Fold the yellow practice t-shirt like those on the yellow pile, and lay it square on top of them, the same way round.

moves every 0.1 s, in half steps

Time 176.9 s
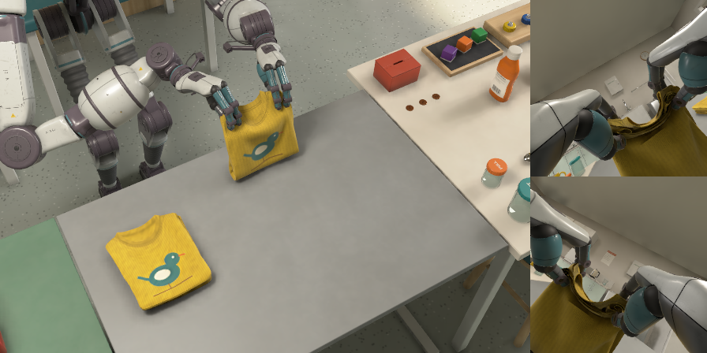C551 R477810545550568447547427450003t523548652i529572654m506570654e336829542 L509809563524568431477573564003t524451651i531427654m507428653e466846718

R508432445507500505500e522458460 L508434445510500502500
R507436443507500505500e516458461 L507440443508500503500
R506446441507500505500e511458463 L504448442508500503500
R504454442505500506500e505460466 L503456443508500503500
R500466442504500504500e496466470 L498466443507500501500
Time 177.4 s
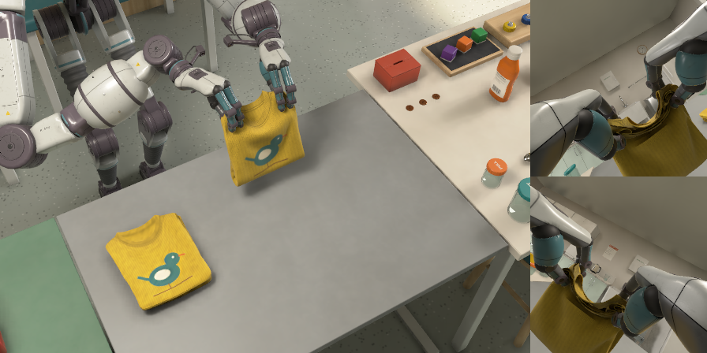C551 R478796531546574451551433446003t523547652i529572654m506570654e340819532 L510796548522574436476567570003t524451652i531427654m507428653e481844693

R496472444504500504500e489470474 L495476442505500502500
R490478440504500503500e481470476 L487480439505500502500
R485480434504500503500e472470476 L481480436505500502500
R477482429504500503500e463470476 L475482432505500502500
R473482429504500504500e460468478 L470484428505500502500
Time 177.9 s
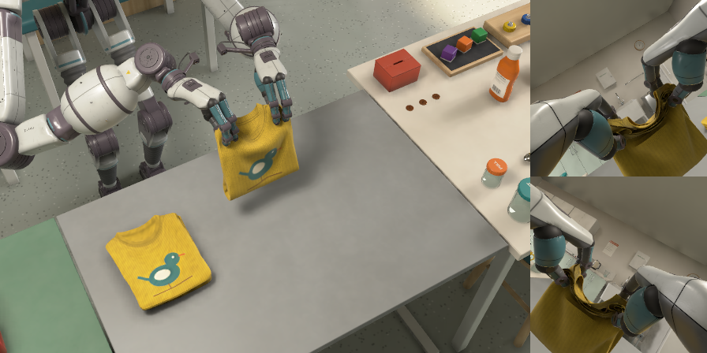C551 R475791514543577453553436444003t523547652i529572654m506570654e335811526 L506791532521578440474563573003t524451652i531427654m507428653e485842671

R468486427504500504500e453468479 L465484426
R462486425504500503500e447468480 L462486425504500500500
R460488424504500503500t503529487e444470481 L458490425
R459488422e445470485 L458488425503500501500
R457490423503500501500e445472488 L456492426503500501500
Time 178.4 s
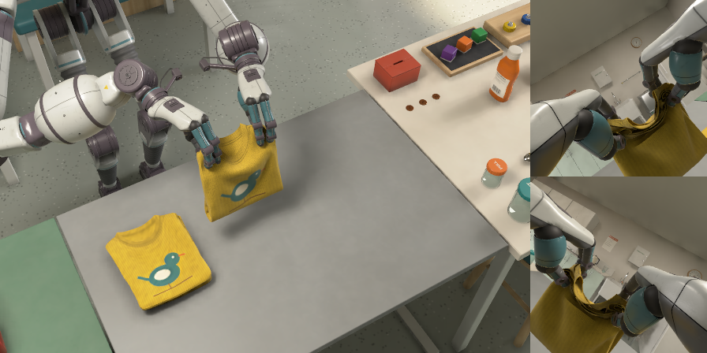C551 R465788494541580455555440442003t523547652i529572654m506570654e322802521 L496788512520580443473560575003t524451652i531427654m507428653e481840648

R455492424503500501500e445472489 L458492425503500501500
R456494426503500501500e449472492 L457494428
R459496427503500501500 L459496431
R460500430 L460498433502502499500e503472452
R460500433 L460500433e519464457
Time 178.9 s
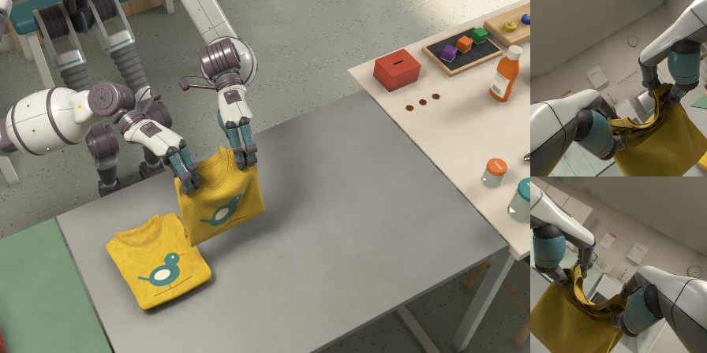C551 R454787475540581457555441441003t523547652i529572654m506570654e309796519 L485787493520581445474558577003t524451652i531427654m507428653e476835631

R460500433501500502500 L463500436500500500500e528460461
R460502435 L459502436e518464460
R458500434 L459500436500500500500m500509496e522458460
R456500435 L457502437e514460457
R458502438 L461504441e519456461
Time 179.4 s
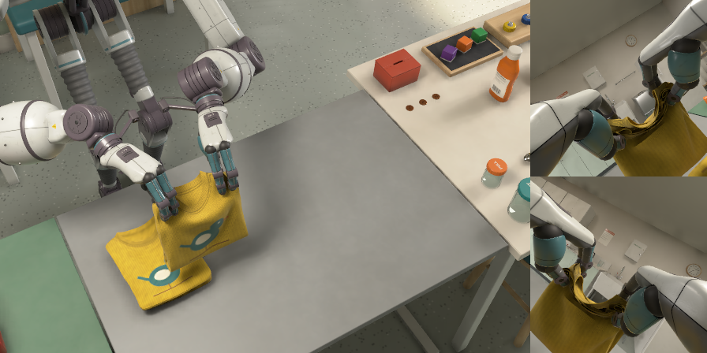C551 R444788458539582458556442440003t523547652i529572654m506570654e299790518 L475788476520581445473558577003t524451652i531427654m506429653e481825620

R461504441 L463504445e511460463
R465502448 L466502450e509462464
R465504453 L466506454501502502500e507464465
R467506456 L470506459e498474470
R470504459 L472504463e485484470
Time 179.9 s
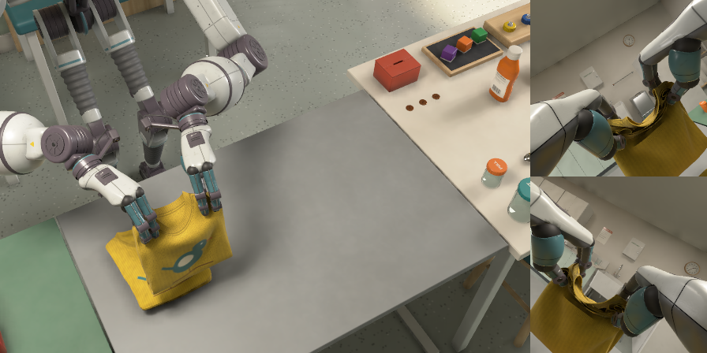C551 R435789445539582458556442440003t523547652i529572654m506570654e292786519 L466789463519582446473557577003t524451652i531427654m506429653e483815610

R473504464501500502500 L474504466e478492473
R476504470 L478504469e478494475
R480502474 L480502474e480494479
R482506478 L482504478e483496484
R487502482 L485502483e487496487
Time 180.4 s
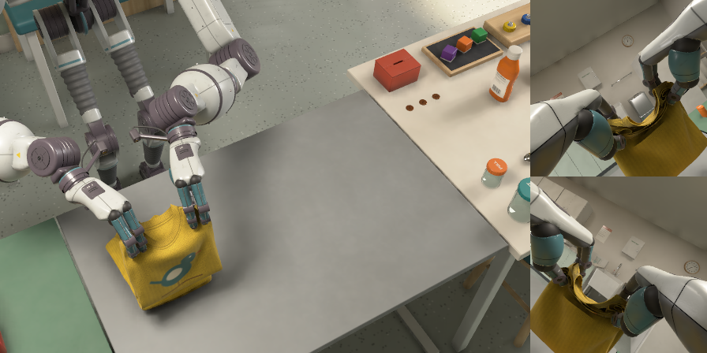C551 R429790437539582458556443440003t523547652i529572654m506570654e289783519 L461790456519582446473557577003t524451652i531427654m506429653e478813604

R488502486 L489502488e490496489
L495500494
hold
R501502502 L500502500
hold
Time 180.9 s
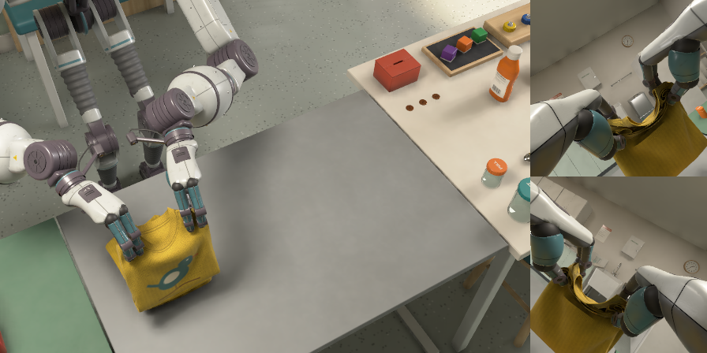C551 R428791436539582458556443440003t523547652i529572654m506570654e288783519 L460791455519582446473557577003t524451652i531427654m506429653e476813603

R500500500
hold
hold
hold
hold
R500504500 L502504499
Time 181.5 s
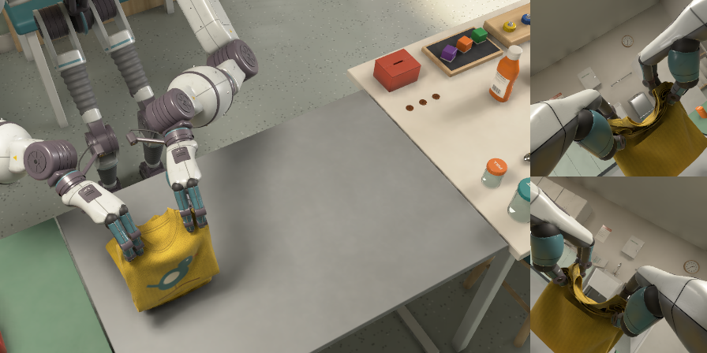C551 R428791436539582458556443440003t523547652i529572654m506570654e288783519 L460791455519582446473558577003t524451652i531427654m506429653e476813603

R500510500 L502508499
R500516500 L502514499
R500520500 L502518499
R500524500 L502522499
R501526502499500498500 L502524499
